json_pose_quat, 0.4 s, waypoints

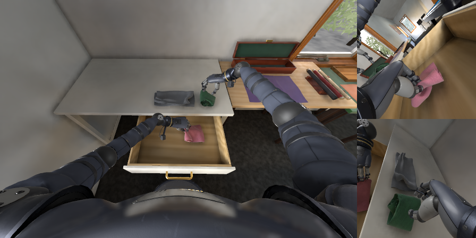R 684 -193 896, 4 10 -99, 45 89 10, 43, tips 15 18 125, 21 76 125, 4 76 125, -12 76 122, -27 78 109. L 493 -53 732, 13 -36 -92, 1 93 -36, 4, tips 17 -32 125, 20 -52 126, 3 -51 127, -13 -47 121, -28 -49 109. Base. Head 0 57. Camera 120 -1 1438, 54 0 -84, 0 -100 0
{"right": {"position": [0.684, -0.193, 0.896], "rotation": [0.007, 0.232, 0.971, 0.051], "gripper": 0.043, "thumb": [0.015, 0.018, 0.125], "index": [0.021, 0.076, 0.125], "middle": [0.004, 0.076, 0.125], "ring": [-0.012, 0.076, 0.122], "little": [-0.027, 0.078, 0.109]}, "left": {"position": [0.493, -0.053, 0.732], "rotation": [0.064, -0.009, 0.981, -0.183], "gripper": 0.004, "thumb": [0.017, -0.032, 0.125], "index": [0.020, -0.052, 0.126], "middle": [0.003, -0.051, 0.127], "ring": [-0.013, -0.047, 0.121], "little": [-0.028, -0.049, 0.109]}, "base": [0.000, 0.000, 0.000], "head": [-0.001, 0.994]}

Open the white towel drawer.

{"right": {"position": [0.683, -0.193, 0.896], "thumb": [0.015, 0.018, 0.124], "index": [0.022, 0.075, 0.125]}, "left": {"position": [0.494, 0.020, 0.687], "rotation": [0.063, -0.013, 0.970, -0.235], "gripper": 0.000, "thumb": [0.017, -0.053, 0.118], "index": [0.019, -0.038, 0.121], "middle": [0.004, -0.044, 0.123], "ring": [-0.013, -0.048, 0.121]}, "base": [0.001, 0.000, 0.000], "head": [0.005, 0.995]}
